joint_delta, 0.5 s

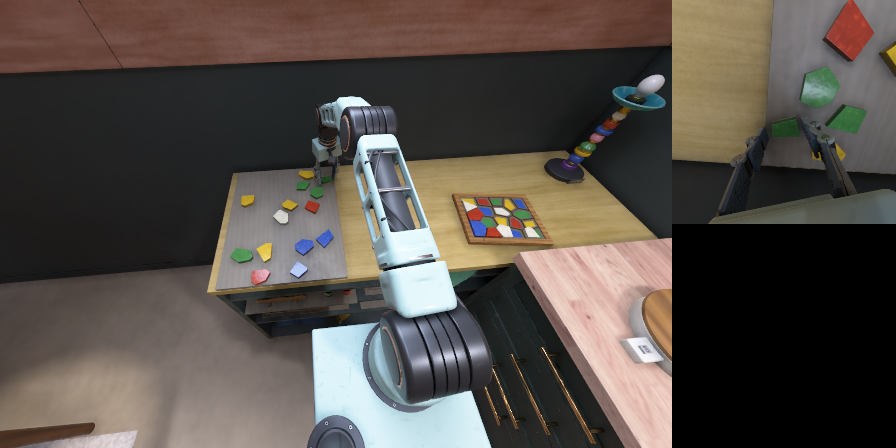R joints -5 70 6 50 -5 55 -13, 723 93 860, 9 4 -99, -37 93 0, 58. Torso joints 414. Base. Head -6 54. Camera -7 128 1541, 58 -6 -81, -10 -100 0

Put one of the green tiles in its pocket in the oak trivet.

R500500500501500499500479 B500500500 E500499
